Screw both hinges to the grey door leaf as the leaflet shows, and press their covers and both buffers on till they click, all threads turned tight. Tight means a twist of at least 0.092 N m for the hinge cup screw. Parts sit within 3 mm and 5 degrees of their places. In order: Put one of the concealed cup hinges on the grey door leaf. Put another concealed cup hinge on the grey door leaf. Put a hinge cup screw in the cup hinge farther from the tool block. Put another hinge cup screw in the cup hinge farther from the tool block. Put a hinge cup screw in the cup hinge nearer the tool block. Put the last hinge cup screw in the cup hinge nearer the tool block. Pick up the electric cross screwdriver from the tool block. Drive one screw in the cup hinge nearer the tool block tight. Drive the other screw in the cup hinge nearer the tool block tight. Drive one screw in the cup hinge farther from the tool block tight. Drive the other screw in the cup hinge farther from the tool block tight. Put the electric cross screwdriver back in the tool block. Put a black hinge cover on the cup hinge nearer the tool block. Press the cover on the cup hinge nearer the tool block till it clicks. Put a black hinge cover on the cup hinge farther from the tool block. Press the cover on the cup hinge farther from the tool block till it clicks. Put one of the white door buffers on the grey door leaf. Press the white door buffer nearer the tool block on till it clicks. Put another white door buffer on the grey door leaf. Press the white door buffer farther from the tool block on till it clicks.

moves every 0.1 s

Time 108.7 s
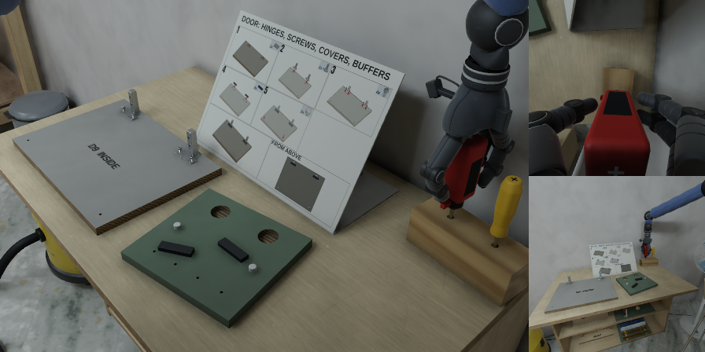C536 R571637426500600500580499559060t500458667i515540669m485540669e566507326

Rt500505493i500495493m500495493
Ri500495492m500495492
Rt500503495i500496496m500496496
Ri500496498m500496498
Rt500501498i500496499m500496499
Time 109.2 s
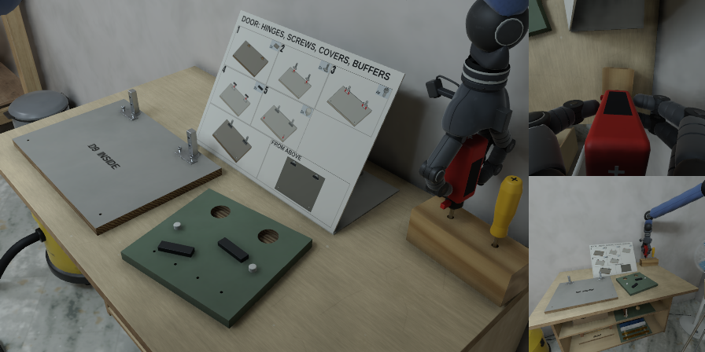C536 R571637426500600500580499559047t500463660i515533660m485533660e566507326

Rt500502499i500495500m500495500
Rt500503499i500495500m500495500
Rt500504500i500499500m500499500
Ri500501500m500501500
Rt500504499i500498499m500498499
Rt500509497i500491497m500492497
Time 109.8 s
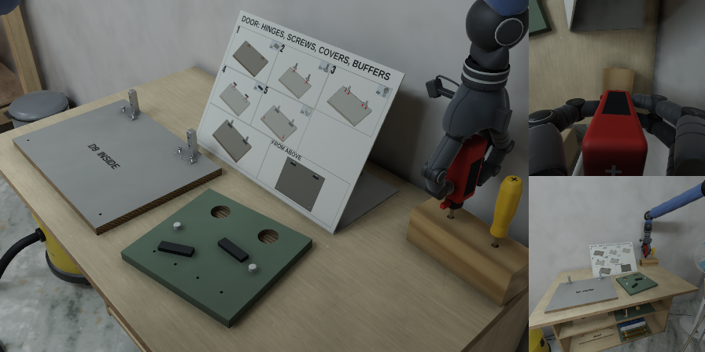C536 R571637426500600500580499559039t500468658i515529660m485529660e566507326

Rt500515494i500486495m500486495
Rt500516493i500486494m500486494
Rt500516493i500486495m500486495
Rt500516493
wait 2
R498491499
R498483499
R498473500
